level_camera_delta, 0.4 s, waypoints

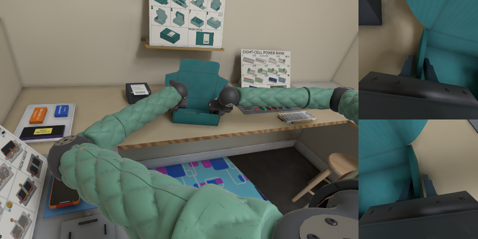R 266 573 957, -5 79 61, 100 0 8, 28. L 42 570 945, -3 78 63, 100 -1 6, 28. Base. Camera 600, 7 56 83, 99 -13 0

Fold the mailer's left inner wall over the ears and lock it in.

R501469494503500500500 L499462491500500500500 B500500500
